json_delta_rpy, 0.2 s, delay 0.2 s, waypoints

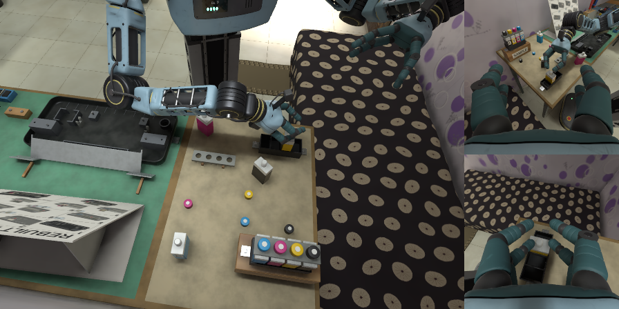R 439 98 128, 13 81 -58, 99 -16 0, 22, tips 19 -19 131, 19 20 131, -19 19 131, -19 -19 131. L 421 280 290, 32 -85 -41, -94 -35 1, 112, tips 19 66 131, 19 -66 131, -19 -66 131, -19 66 131. Base. Camera 785 -204 679, -48 17 -86, 29 96 3

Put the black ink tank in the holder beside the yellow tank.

{"right": {"position": {"x": 46.8, "y": -68.9, "z": 18.8}, "rotation": {"roll": 0.2, "pitch": -0.1, "yaw": 0.5}, "grip": 0.24, "thumb": {"thumb_x": 0.0, "thumb_y": -3.0, "thumb_z": 0.0}, "index": {"index_x": 0.0, "index_y": 2.0, "index_z": 0.0}, "middle": {"middle_x": 0.0, "middle_y": 3.0, "middle_z": 0.0}, "ring": {"ring_x": 0.0, "ring_y": -3.0, "ring_z": 0.0}}, "left": {"position": {"x": -0.1, "y": -0.6, "z": -0.2}, "rotation": {"roll": 0.1, "pitch": 0.0, "yaw": 0.0}}, "base": {"forward": -0.4, "left": 0.1, "turn_left": 0.0}}
